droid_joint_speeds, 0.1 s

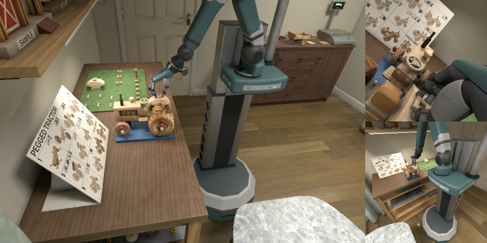R joints 89 19 135 -14 5, 85 -463 1010, 6 -7 -100, -6 -100 6, 16, tips 16 31 124, 25 61 126, 5 62 125. Torso joints 716. Base. Camera 1045 -566 1560, -78 19 -59, 20 98 4

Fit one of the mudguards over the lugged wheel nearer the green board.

[0.00, 0.00, 0.00, 0.00, 0.00, 0.99, 0.000, 0.000, 0.000, 0.000, 0.000, 0.000, 0.000, 0.000, 0.000, 0.000, 0.000, 0.000, 0.00]
